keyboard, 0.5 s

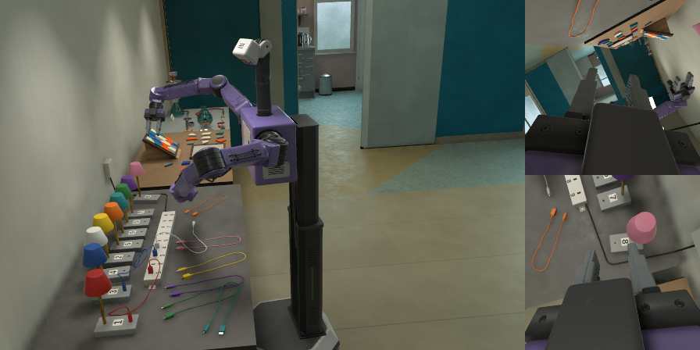R -573 605 2222, -7 77 -64, -100 -5 5, 40. L -356 761 1833, -7 38 92, -81 -56 17, 40. Base. Camera 1757, -2 36 93, 100 4 0

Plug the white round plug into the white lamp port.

L> d4 f32 w3 k5 q9 l17
